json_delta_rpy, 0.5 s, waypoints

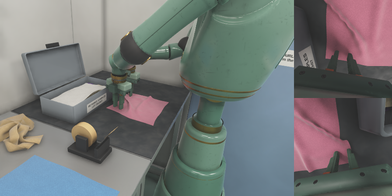R 418 -146 13, -1 0 -100, 100 -7 -1, 24. L 398 18 21, 0 0 -100, -95 31 0, 25. Base. Camera 57 779 455, 24 -88 -42, -95 -30 9

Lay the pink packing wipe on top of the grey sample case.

{"right": {"position": {"x": 0.0, "y": 0.4, "z": -1.4}, "rotation": {"roll": 0.1, "pitch": 0.1, "yaw": 0.0}}, "left": {"position": {"x": 3.0, "y": -1.9, "z": -5.9}, "rotation": {"roll": 0.0, "pitch": 0.1, "yaw": -0.2}}}
